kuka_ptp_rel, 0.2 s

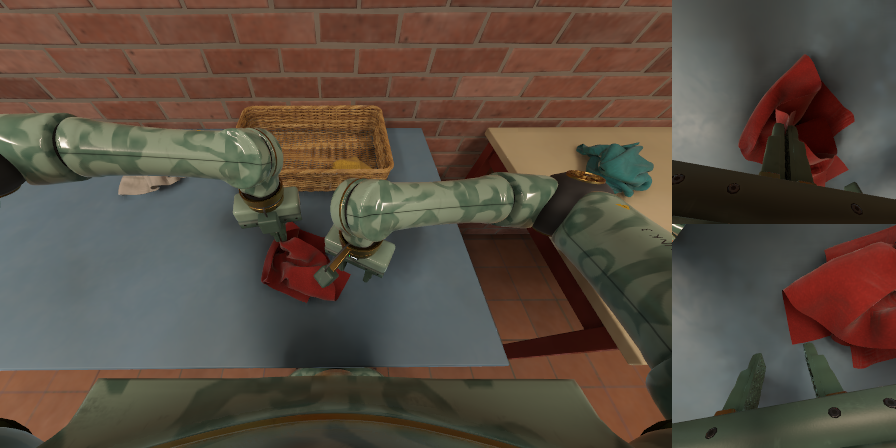R joints 79 21 -88 122 110 -117 -14, 345 -39 55, 0 0 -100, 46 89 0, 44. L joints 99 36 -101 118 113 -96 -58, 416 122 80, 0 0 -100, 18 -98 0, 2. Torso joints 275. Base. Head 0 56. Camera 164 0 497, 56 0 -83, 0 -100 0

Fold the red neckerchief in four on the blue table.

R: PTP_REL {A1 -1.18, A2 -2.23, A3 -0.54, A4 -2.49, A5 -1.71, A6 0.42, A7 -0.17}
L: PTP_REL {A1 -0.03, A2 0.07, A3 0.01, A4 -0.01, A5 -0.02, A6 0.02, A7 -0.09}
L: GRIP(1.9)
